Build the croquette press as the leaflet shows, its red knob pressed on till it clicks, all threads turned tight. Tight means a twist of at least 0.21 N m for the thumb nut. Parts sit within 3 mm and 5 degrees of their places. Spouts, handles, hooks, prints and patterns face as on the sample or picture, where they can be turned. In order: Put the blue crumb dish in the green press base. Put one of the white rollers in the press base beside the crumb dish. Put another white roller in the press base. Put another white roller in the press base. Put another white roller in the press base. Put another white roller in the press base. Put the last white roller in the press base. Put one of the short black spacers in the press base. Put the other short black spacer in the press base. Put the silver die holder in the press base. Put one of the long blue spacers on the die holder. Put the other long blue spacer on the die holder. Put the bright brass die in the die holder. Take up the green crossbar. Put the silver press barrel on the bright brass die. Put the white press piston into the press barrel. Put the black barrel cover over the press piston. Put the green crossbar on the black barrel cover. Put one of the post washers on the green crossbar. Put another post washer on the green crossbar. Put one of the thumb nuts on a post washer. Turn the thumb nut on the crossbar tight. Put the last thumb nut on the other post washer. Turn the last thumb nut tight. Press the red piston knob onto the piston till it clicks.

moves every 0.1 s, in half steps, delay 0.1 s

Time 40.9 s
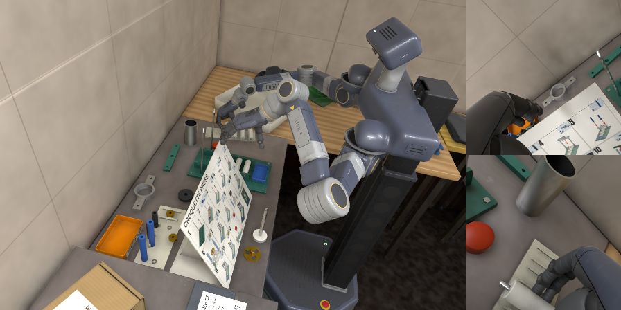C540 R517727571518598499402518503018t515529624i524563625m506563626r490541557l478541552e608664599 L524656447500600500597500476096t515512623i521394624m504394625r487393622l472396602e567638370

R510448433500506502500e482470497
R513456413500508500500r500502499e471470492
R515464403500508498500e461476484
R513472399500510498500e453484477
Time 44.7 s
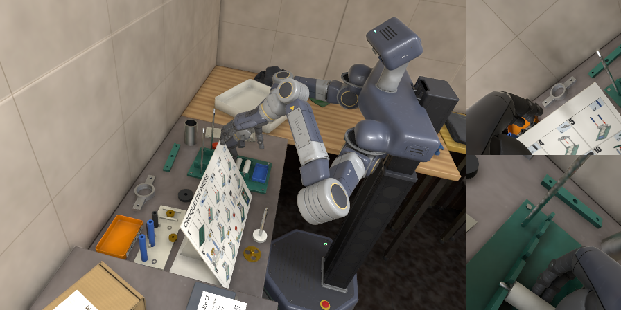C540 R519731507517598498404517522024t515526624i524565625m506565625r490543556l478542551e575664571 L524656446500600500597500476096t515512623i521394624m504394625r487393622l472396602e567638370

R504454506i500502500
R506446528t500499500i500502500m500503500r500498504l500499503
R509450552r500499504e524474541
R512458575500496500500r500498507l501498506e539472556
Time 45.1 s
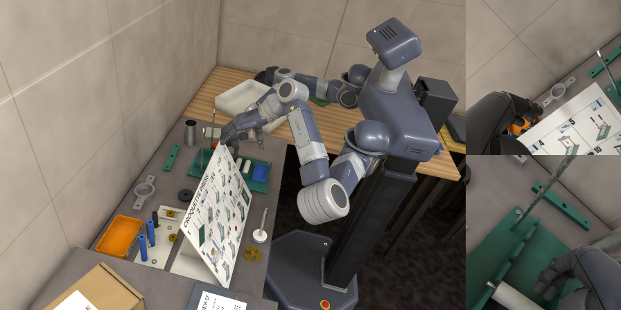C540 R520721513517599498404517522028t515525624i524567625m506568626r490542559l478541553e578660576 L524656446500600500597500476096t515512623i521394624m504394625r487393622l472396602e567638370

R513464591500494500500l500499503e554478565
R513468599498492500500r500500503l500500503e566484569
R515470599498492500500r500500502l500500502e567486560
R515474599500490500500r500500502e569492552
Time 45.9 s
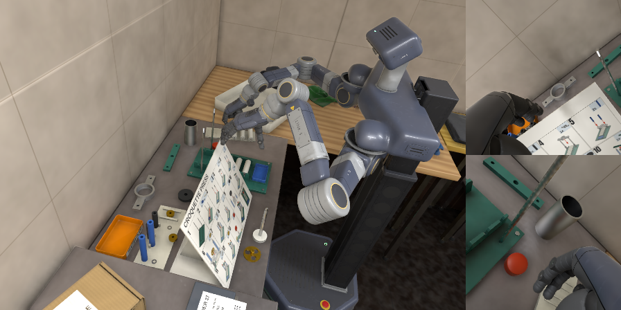C540 R525713556517599499402517508028t515525624i524568625m506569626r490541566l479540559e608655600 L524656447500600500597500476096t515512623i521394624m504394625r487393622l472396602e567638370

R515540589500492500500l500499501e553528517
R512546565500492500500e534526508
R506546540500494500500
R503528518
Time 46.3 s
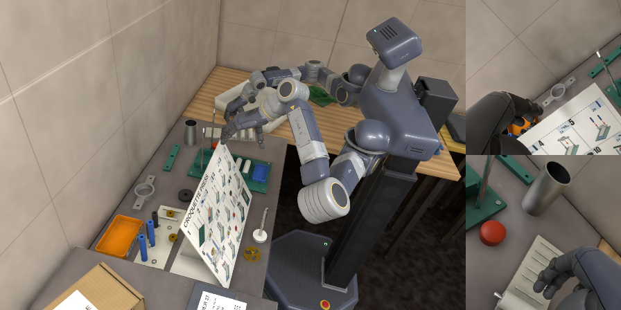C540 R527724572518598499402518503028t515525624i524568625m506569626r490541566l479539560e616661602 L524656447500600500597500476096t515512623i521394624m504394625r487393622l472396602e567638370

hold
hold
R502498498
R502502498
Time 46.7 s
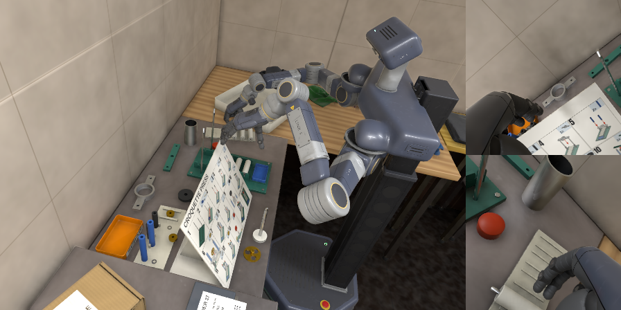C540 R527724572518598499402518503028t515525624i524568625m506569626r490541566l479539560e617662602 L524656447500600500597500476096t515512623i521394624m504394625r487393622l472396602e567638370

R502516498
R502530500
R502534500
R502530500
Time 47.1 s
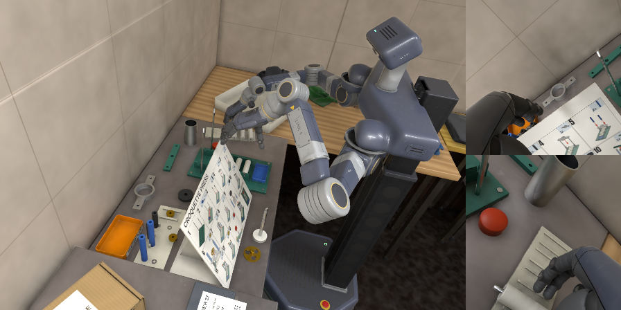C540 R527730572518598499402518503028t515525624i524568625m506569626r490541566l479539560e617665602 L524656447500600500597500476096t515512623i521394624m504394625r487393622l472396602e567638370

R502528500
R502522500e498506498
R502512498
hold
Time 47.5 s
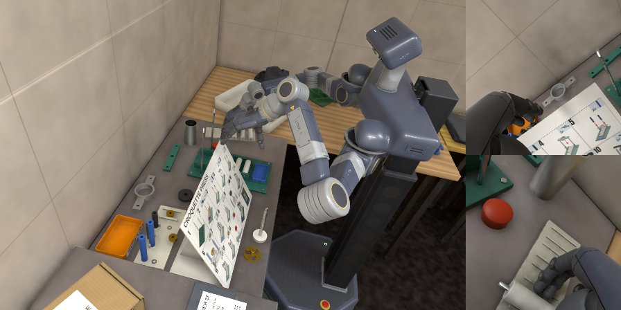C540 R527735572518598499402518503028t515525624i524568625m506568626r490541566l479539560e616667601 L524656447500600500597500476096t515512623i521394624m504394625r487393622l472396602e567638370

R502500500
hold
Rt500505500i500497501m500495500
hold
Rt500505500i500495500m500494500
Rt501500500i500493500m500499500
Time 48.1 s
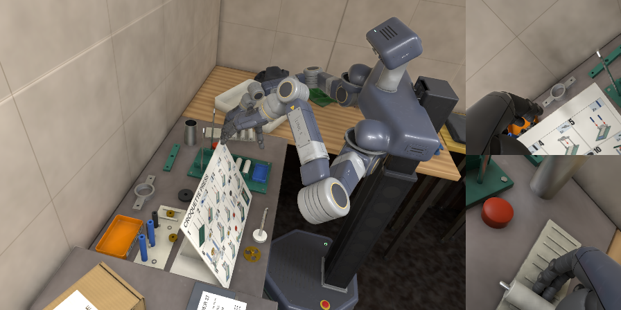C540 R527735572518598499402518503021t515528625i524565626m506564626r490541566l479539560e616667601 L524656447500600500597500476096t515512623i521394624m504394625r487393622l472396602e567638370

Rt500501500i500498500m500499500
Rt501507498i499497499m500497498l500501499
Rt501514496i499496498m500494497r500500497l501501498
Rt502517495i499494497m500493497l501500497
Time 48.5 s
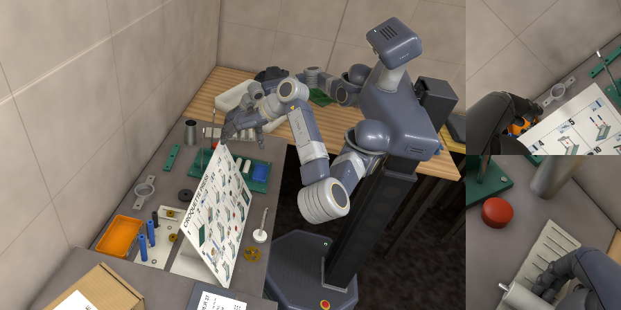C540 R527735572518598499402518503019t515529624i524563626m507563625r490541565l479539559e616667601 L524656447500600500597500476096t515512623i521394624m504394625r487393622l472396602e567638370

R502496500t501515496i499493498r500500497l501500497
R502486498i499492498m499492497r500500497
R502478498r500500497l500500498
R502474500r500500497l500500498
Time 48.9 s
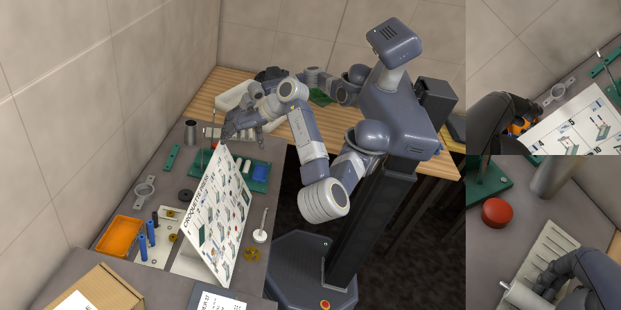C540 R527733572517598499402517503019t515529624i524563626m506563625r490540561l479539556e617666601 L524656447500600500597500476096t515512623i521394624m504394625r487393622l472396602e567638370

R502474500
R502484500r500501497l500501498
hold
hold
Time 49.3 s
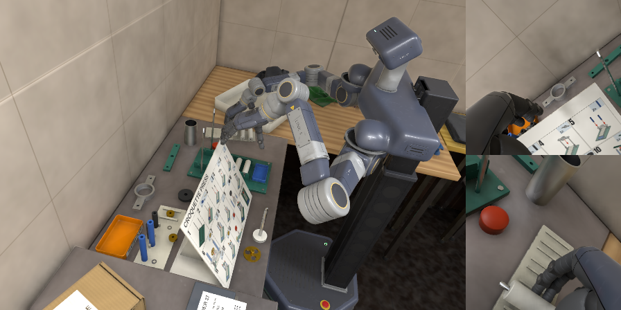C540 R527729572517598499402517503019t515529624i524563626m506563625r490541558l479540553e617665602 L524656447500600500597500476096t515512623i521394624m504394625r487393622l472396602e567638370

R499472480500502500500m500493498r499501498l500501498
R496448456500504500500
R490444428500506500500e455468490
R489454408500508500500e443472483
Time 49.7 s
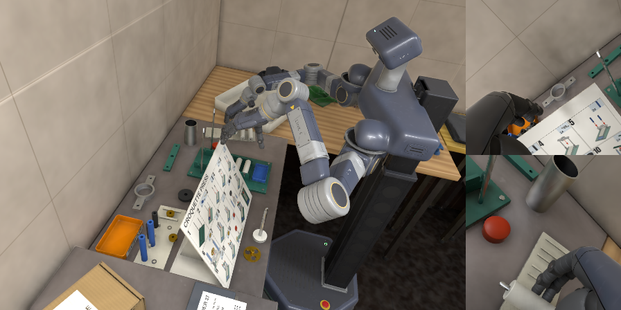C540 R526722566517598499402517505019t515529624i524563626m507563626r490542556l478541551e612661601 L524656447500600500597500476096t515512623i521394624m504394625r487393622l472396602e567638370

R488466396500510500500e432480474
R490478392500510500500e428488466
R494486392500510500500e426492458
R496492392500510500500e425498450
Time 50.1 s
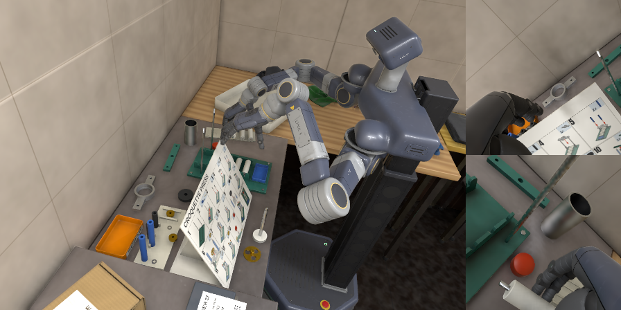C540 R524716543517598498402517512019t515529624i524563626m507563626r490542556l478541551e597657594 L524656447500600500597500476096t515512623i521394624m504394625r487393622l472396602e567638370

R492498390500508500500e423500440
R482504395500508500500e424504432
R463516408500510500500e428508424
R448528425498510500500e438516421
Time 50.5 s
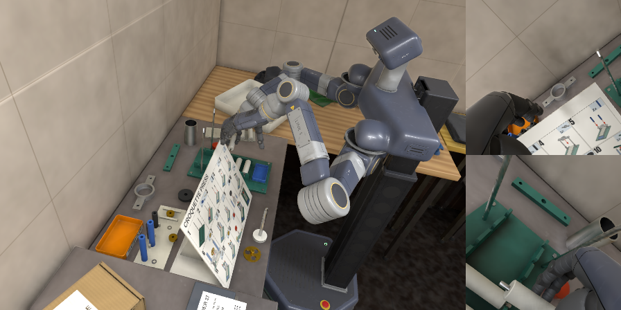C540 R520716519517598497403517519019t515529624i524563626m507563626r490542556l478541551e580658579 L524656446500600500597500476096t515512623i521394624m504394625r487393622l472396602e567638370

R449540453e459522438
R461544478500502502500
R480530495
hold
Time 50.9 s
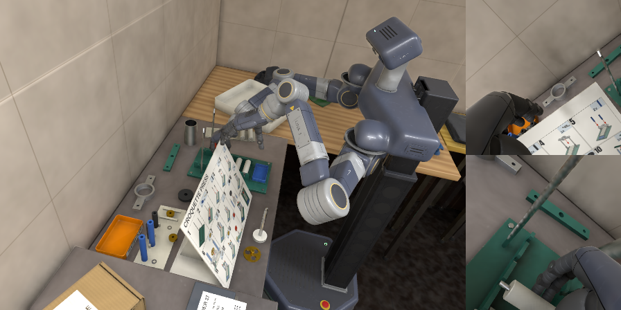C540 R509725510517598496404517523019t515529624i524563626m507563626r490542556l478541551e574662569 L524656446500600500597500476096t515512623i521394624m504394625r487393622l472396602e567638370

hold
hold
hold
R502508502502502500500
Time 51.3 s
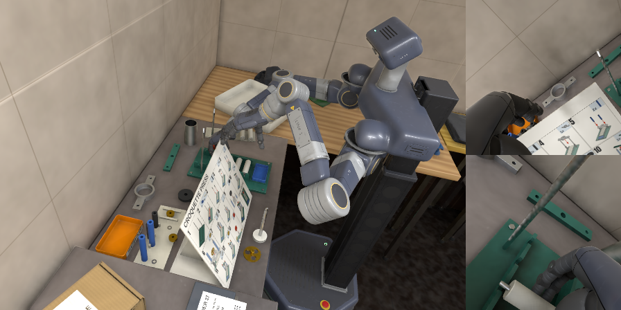C540 R509725510516599496404517523019t515529624i524563626m507563626r490542556l478541551e574662570 L524656446500600500597500476096t515512623i521394624m504394625r487393622l472396602e567638370

R502518502504502498500
R502520500
R500516500
R502514502
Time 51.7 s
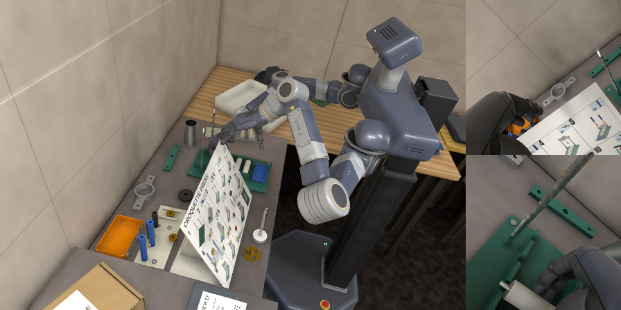C540 R509730510517598498404518524019t515529624i524563626m507563626r490542556l478541551e574664568 L524656446500600500597500476096t515512623i521394624m504394625r487393622l472396602e567638370

R504512502
R502506502
hold
hold
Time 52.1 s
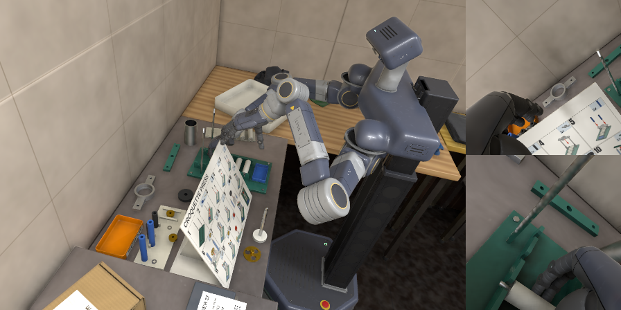C540 R509731510517598498404518524019t515529624i524563626m507563626r490542556l478541551e574665568 L524656446500600500597500476096t515512623i521394624m504394625r487393622l472396602e567638370

hold
hold
R502500502
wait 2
R504498504t501507498i499496499m500496498r500501500
Rt499500500i500499500m500499500r500500499
R502498502t500499500i500502500m500502500r500499500
R502494500t500498500i500503500m500503500r500499500
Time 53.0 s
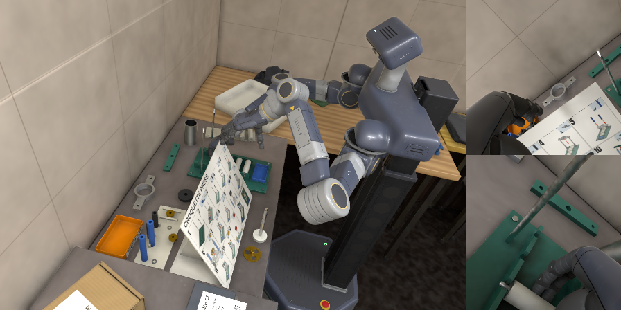C540 R509731510517598498404517524021t514527625i524564626m507564626r490542556l478541551e574665568 L524656446500600500597500476096t515512623i521394624m504394625r487393622l472396602e567638370

R502476500t500497500i500504500m500504500e494482498
R504454502i500504500m500504500r500500501l500500501
R516440505500498500500t500499500r500499502l500499503
R531436510500496500500r500500505
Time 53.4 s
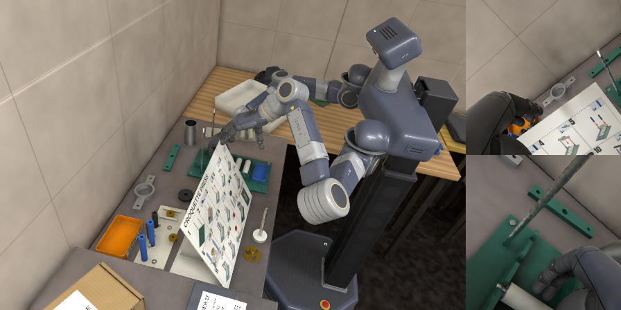C540 R510723511517598498404517523028t514525624i524568626m507569626r490541557l478541552e574660570 L524656446500600500597500476096t515512623i521394624m504394625r487393622l472396602e567638370

R548440529500494500500t501500500r500499504l501498505
R557450551500492500500m500499500r500500507l501500504e544474564
R554466571498492500500i500499500l500500503e556480569
R545482586498492500500l500500502e568494570
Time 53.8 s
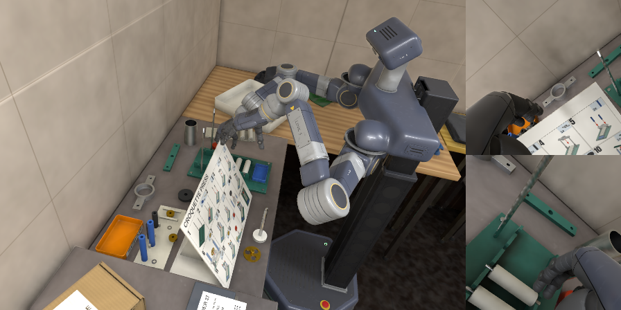C540 R520713519517599499403517519029t515525624i524569626m507568626r490540563l479540557e583655583 L524656446500600500597500476096t515512623i521394624m504394625r487393622l472396602e567638370

R537494592498492500500l500499502e576500568
R531498594500492500500r500500501l501500501e577500560
R531504594500492498500l501500501e579504552
R529508593498492500500e581506544
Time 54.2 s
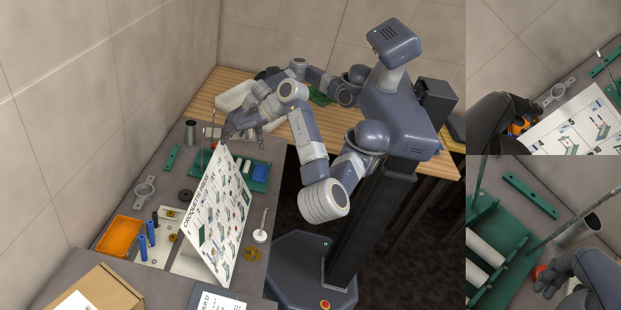C540 R528712539517599499402517513028t515525624i524568626m507568626r490540566l479539559e601655597 L524656447500600500597500476096t515512623i521394624m504394625r487393622l472396602e567638370

R529514593498492500500
R529520593500492500500
R527526591500492500500
R525532585500492500500e565516514
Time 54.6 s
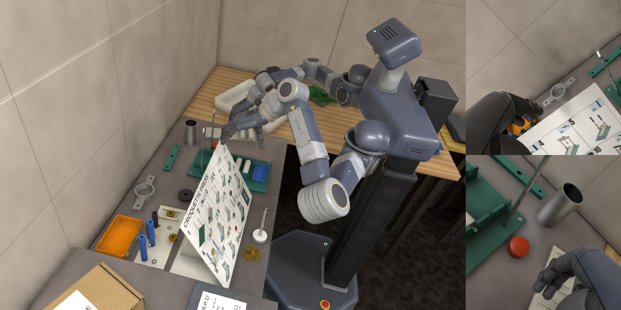C540 R534716560517599499402517507028t515525624i524568626m507568626r490540566l479539559e619659603 L524656447500600500597500476096t515512623i521394624m504394625r487393622l472396602e567638370

R519540563500494500500e546516507
R512542539e528520502
R507526516
hold
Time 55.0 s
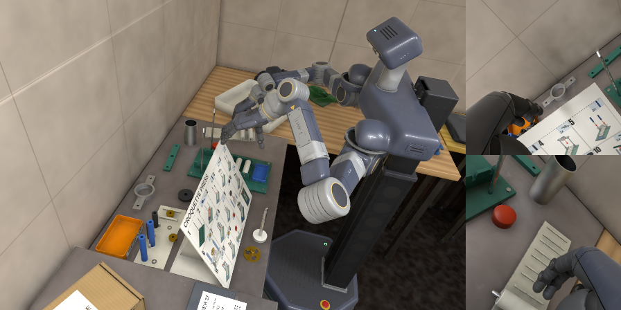C540 R537724572517598499402517503028t515525624i524568626m507568626r490540566l479539559e626663604 L524656447500600500597500476096t515512623i521394624m504394625r487393622l472396602e567638370

R502498498
hold
hold
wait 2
R500498498
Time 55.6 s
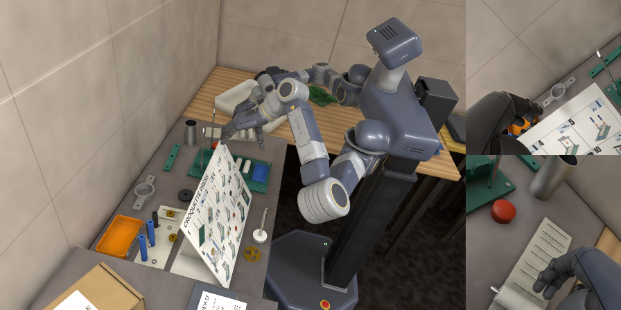C540 R537724572517598499402517503028t515525624i524568626m507568626r490540566l479539559e626662604 L524656447500600500597500476096t515512623i521394624m504394625r487393622l472396602e567638370

hold
hold
hold
R502516498
R502532498
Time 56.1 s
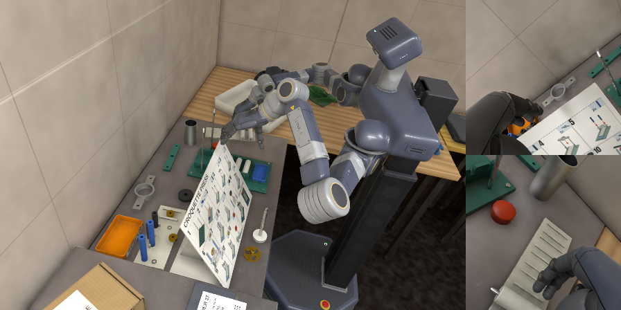C540 R537724572517599500402517503028t515525624i524568626m507568626r490540566l479539559e626663604 L524656447500600500597500476096t515512623i521394624m504394625r487393622l472396602e567638370

R502536500
R502532500
R502528500
R502522498
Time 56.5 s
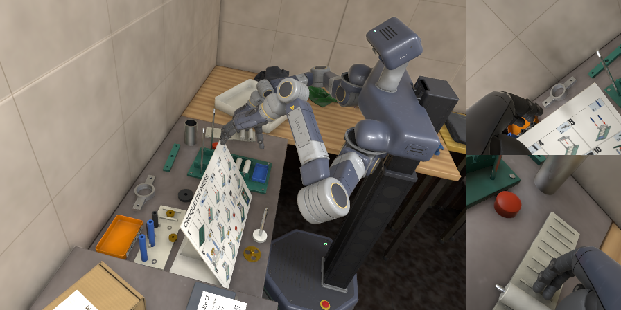C540 R537733572517598499402517503028t515525624i524568626m507568626r490540566l479539559e626668603 L524656447500600500597500476096t515512623i521394624m504394625r487393622l472396602e567638370

R502512500
R502504500
hold
hold
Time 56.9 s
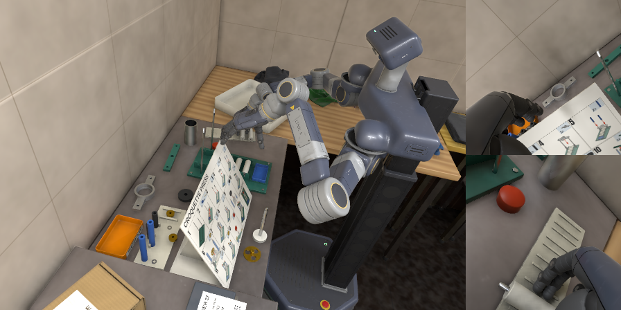C540 R537735572517598500402517503028t515525624i524568626m507568626r490540566l479539559e626669603 L524656447500600500597500476096t515512623i521394624m504394625r487393622l472396602e567638370

Rt500505500i500494500m500494500
hold
Rt500505500i500493500m500494500
Rt500503499i499498499m499498499
Rt501509498i499496499m499496498r500500498l500500499
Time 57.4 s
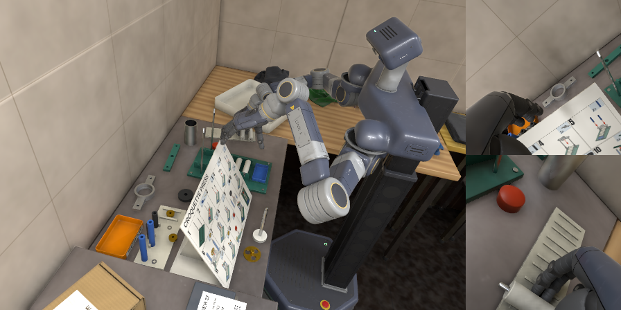C540 R537735572517598499402517503021t515527625i524563626m507563626r490540566l479539559e626669603 L524656447500600500597500476096t515512623i521394624m504394625r487393622l472396602e567638370

Rt501514496i499494498m499494497r500500497l500500497
R502492500t501516495i499493497r500500497
R502482500i499491497m500492497r500500497l501500497e498484504
R502474500t501515496r500500497
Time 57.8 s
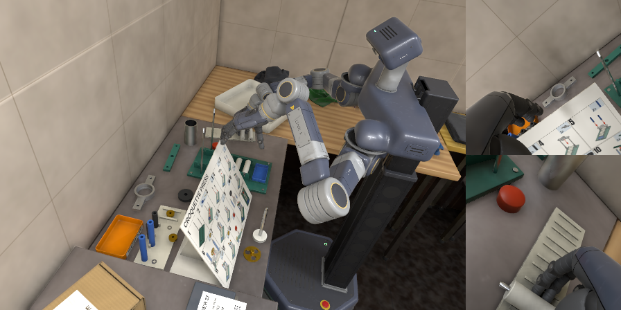C540 R537734572517598499402517503019t515529624i524563625m506563626r490540563l479539556e626667603 L524656447500600500597500476096t515512623i521394624m504394625r487393622l472396602e567638370

R502474498r500500497l501501498
R502480498r500500497l500500498
hold
R502496500i499492498r500501497l500500498
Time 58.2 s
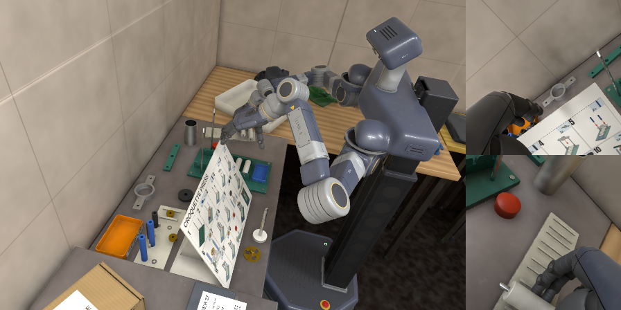C540 R537729572517598499402517503019t515529624i524562625m506562625r490540560l479540554e626665604 L524656447500600500597500476096t515512623i521394624m504394625r487393622l472396602e567638370

hold
hold
R499478478r500501499l500501499
R495458452
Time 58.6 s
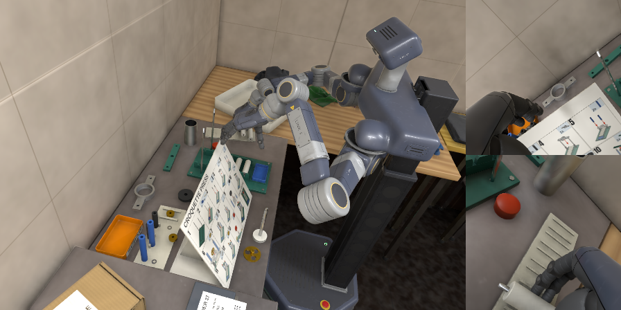C540 R537729571517598499402517503019t515529624i524562626m506562625r490541557l479540552e625665604 L524656447500600500597500476096t515512623i521394624m504394625r487393622l472396602e567638370

R492456426e454480495
R489462406r499501499l500501499e437482487
R485468401500502500500e427488480
R481472401500506500500e418486472
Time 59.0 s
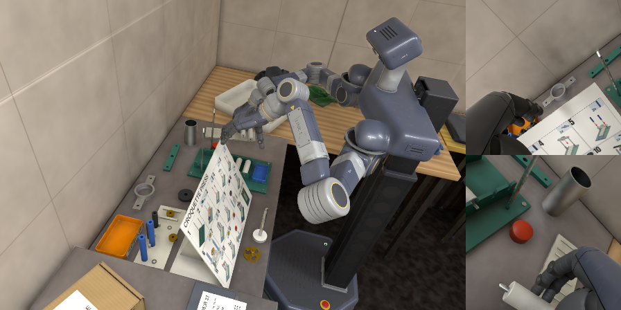C540 R535720554517599500402517503019t515529624i524562626m506562625r490542556l478541551e613661601 L524656447500600500597500476096t515512623i521394624m504394625r487393622l472396602e567638370

R475474403500508500500
R469476404500508500500
R461476406500508500500e407490441
R455478410500508500500e410486433
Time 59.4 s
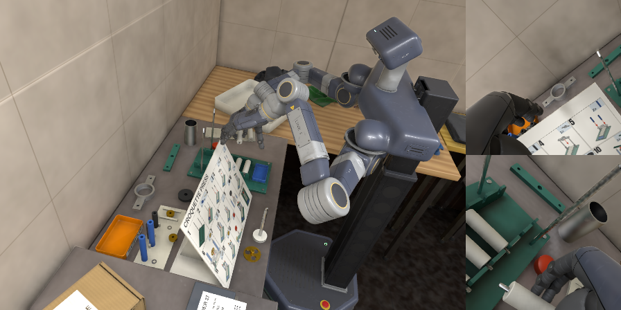C540 R527714530517599499402517510018t515529624i524562626m506562625r490542556l478542551e593659591 L524656447500600500597500476096t515512623i521394624m504394625r487393622l472396602e567638370

R449480413500510500500e418486428
R443484419500510500500e424488420
R430490432500508500500e436492421
R421500450500508502500
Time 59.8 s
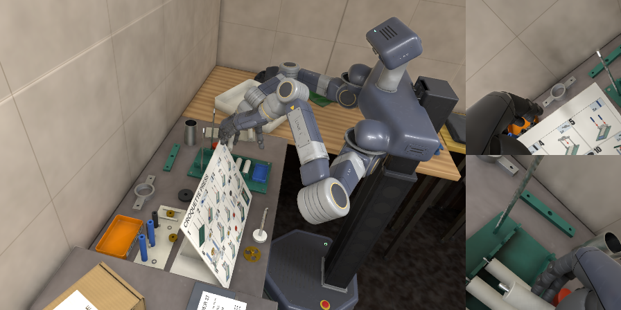C540 R513711512518598498403518517018t515529624i524562626m506562625r490542556l478542551e576656574 L524656446500600500597500476096t515512623i521394624m504394625r487393622l472396602e567638370

R427528486500508502500
R441554517500508500500
R465566524500506500500
R489562515500504502500e499528490
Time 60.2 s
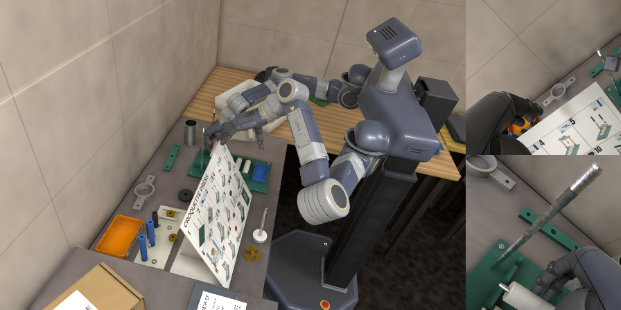C540 R500718511518598497404518522018t515529624i524562626m506562625r490542556l478542551e571661565 L524656446500600500597500476096t515512623i521394624m504394625r487393622l472396602e567638370

R500538508e500514496
R502512504500502502500
hold
hold
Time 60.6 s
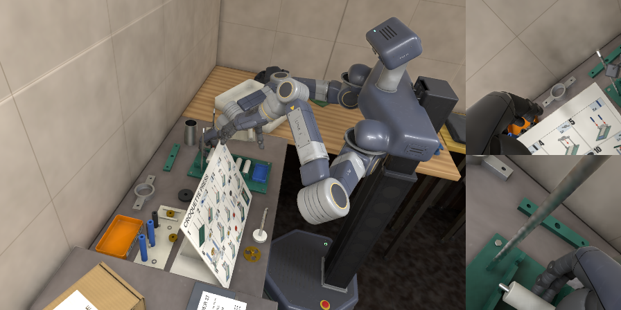C540 R499725512517598497404517524018t515529624i524562626m506562625r490542556l478542551e571663565 L524656446500600500597500476096t515512623i521394624m504394625r487393622l472396602e567638370

hold
Rt502516495i498492497r500501500
hold
R504498504
hold
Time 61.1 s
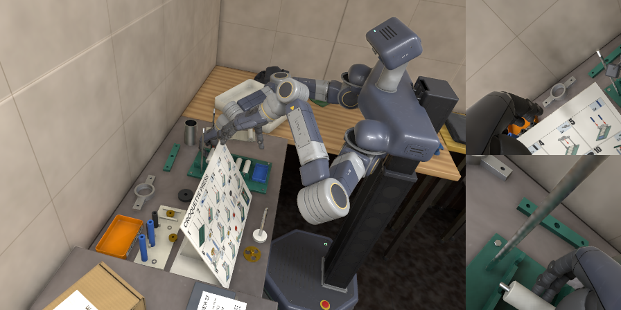C540 R499725512517598497404517524018t515529624i524562625m506562625r490543556l478542550e572663565 L524656446500600500597500476096t515512623i521394624m504394625r487393622l472396602e567638370

hold
hold
R502508502
R502518502502500500500
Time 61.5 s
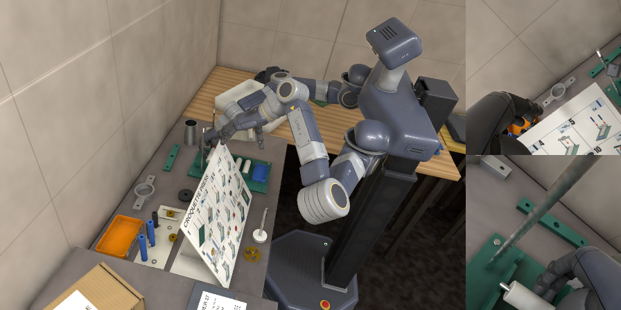C540 R499726513517598497404517524018t515529624i524562625m506562625r490543556l478542550e572663565 L524656446500600500597500476096t515512623i521394624m504394625r487393622l472396602e567638370

R502518502
R502514500
R502514502
R502514502
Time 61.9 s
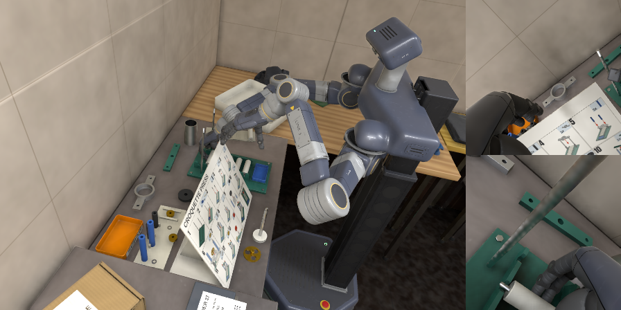C540 R499730513517598498404517524018t515529624i524562625m506562625r490543556l478542550e572665564 L524656446500600500597500476096t515512623i521394624m504394625r487393622l472396602e567638370

R502508502
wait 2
Rt501508498i499496499m500496499
R502498500t500499500i500499500m500499500
Rt500499500i500502500m500502500
R502494502t500498500i500503500m500503500
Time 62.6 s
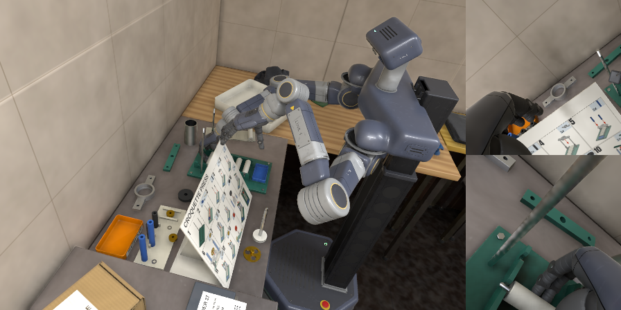C540 R499731513517598498404517524021t515527624i524563626m507563626r490543556l478542550e572666564 L524656446500600500597500476096t515512623i521394624m504394625r487393622l472396602e567638370

R502472502t500497500i500504500m500504500
R504448502e496472506
R508428498500498502500t500499500i500503500m500503500r500498503l500499503e496464508
R514416493500496502500t500501500r500499503e501462512
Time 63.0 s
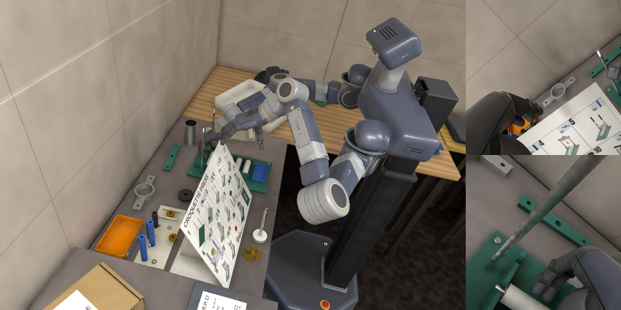C540 R499724513517599498404517524028t515524624i524567626m507567626r490543556l478542551e571661565 L524656446500600500597500476096t515512623i521394624m504394625r487393622l472396602e567638370

R539424486498494502500r500498507l501498506e505464520
R565440488500492502500r500500504l501499503
R577462522500492502500r500500504
R575482562500494502500r500500502l500500502
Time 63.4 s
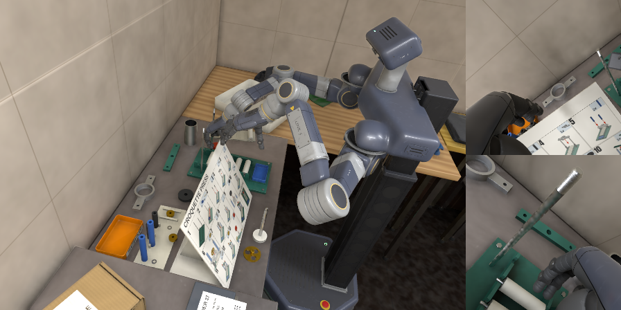C540 R511708512514599499403514518028t515525624i524568626m507568626r490541563l479540556e576655574 L524656446500600500597500476096t515512623i521394624m504394625r487393622l472396602e567638370

R569496586500494502500r500500502e573502588
R561502593498492502500r500500502e583502584
R557506593500492502500l500500502e590506577
R557508591500494502500r500499501e594510565
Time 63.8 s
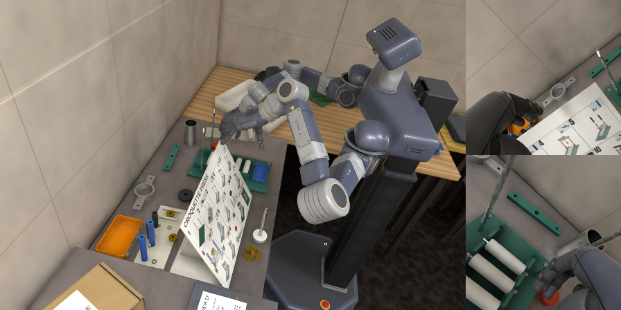C540 R523708529513599499402513514028t515525624i524568626m507569626r490541565l478539558e593656592 L524656447500600500597500476096t515512623i521394624m504394625r487393622l472396602e567638370

R555510591500494502500l501500501e601512559
R555514593500492502500e607514548
R555518593500492502500e612514540
R553520591500494502500e612512530
